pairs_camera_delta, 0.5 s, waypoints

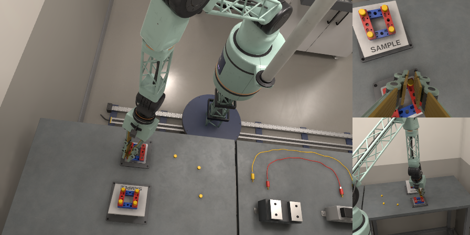R -219 171 1176, -36 72 59, -84 -53 14, 15. Base. Camera 1226, 12 -42 -90

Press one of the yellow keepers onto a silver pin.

position x=+0 y=+1 z=+3 grip=+16
